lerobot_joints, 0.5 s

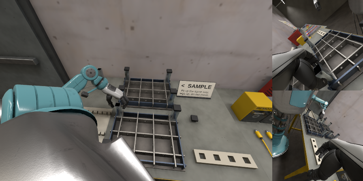R joints 98 63 -101 85 129 -71 -77, 458 -314 225, 0 0 -100, 0 100 0, 52, tips 15 13 124, 21 80 125, 4 80 125. L joints -31 38 45 119 86 -84 -52, 257 421 126, 1 -7 -100, -71 70 -5, 46, tips 15 -16 124, 21 -77 126, 4 -77 126. Torso joints 401. Base. Head 51 44. Camera 91 64 611, 45 56 -70, 78 -63 0
{"right_j1.pos": 97.5, "right_j2.pos": 62.7, "right_j3.pos": -101.2, "right_j4.pos": 85.2, "right_j5.pos": 128.7, "right_j6.pos": -70.7, "right_j7.pos": -76.7, "right_grip.pos": 54, "right_thumb_x.pos": 15.3, "right_thumb_y.pos": 13.3, "right_thumb_z.pos": 124.3, "right_index_x.pos": 21.1, "right_index_y.pos": 80.4, "right_index_z.pos": 125.5, "right_middle_x.pos": 3.8, "right_middle_y.pos": 79.9, "right_middle_z.pos": 125.4, "left_j1.pos": -31.3, "left_j2.pos": 37.8, "left_j3.pos": 45.5, "left_j4.pos": 119.3, "left_j5.pos": 86.1, "left_j6.pos": -84.2, "left_j7.pos": -52.3, "left_grip.pos": 48, "left_thumb_x.pos": 14.9, "left_thumb_y.pos": -16.4, "left_thumb_z.pos": 124.2, "left_index_x.pos": 20.9, "left_index_y.pos": -77.5, "left_index_z.pos": 125.7, "left_middle_x.pos": 3.9, "left_middle_y.pos": -77.4, "left_middle_z.pos": 125.7, "t1.pos": 400.6, "forward.pos": 0.0, "left.pos": 0.0, "turn_left.pos": 0.0, "pan.pos": 50.9, "tilt.pos": 44.0}

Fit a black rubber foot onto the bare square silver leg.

{"right_j1.pos": 97.5, "right_j2.pos": 62.8, "right_j3.pos": -101.2, "right_j4.pos": 85.3, "right_j5.pos": 128.6, "right_j6.pos": -70.7, "right_j7.pos": -76.7, "right_grip.pos": 54, "right_thumb_x.pos": 15.4, "right_thumb_y.pos": 13.6, "right_thumb_z.pos": 124.3, "right_index_x.pos": 21.0, "right_index_y.pos": 79.9, "right_index_z.pos": 125.5, "right_middle_x.pos": 3.9, "right_middle_y.pos": 80.0, "right_middle_z.pos": 125.4, "left_j1.pos": -31.6, "left_j2.pos": 40.3, "left_j3.pos": 55.9, "left_j4.pos": 120.2, "left_j5.pos": 88.4, "left_j6.pos": -87.3, "left_j7.pos": -41.3, "left_grip.pos": 56, "left_thumb_x.pos": 15.0, "left_thumb_y.pos": -12.4, "left_thumb_z.pos": 124.2, "left_index_x.pos": 20.9, "left_index_y.pos": -81.5, "left_index_z.pos": 124.7, "left_middle_x.pos": 3.9, "left_middle_y.pos": -81.5, "left_middle_z.pos": 124.7, "t1.pos": 400.6, "forward.pos": -0.1, "left.pos": -0.1, "turn_left.pos": 0.0, "pan.pos": 50.8, "tilt.pos": 44.0}
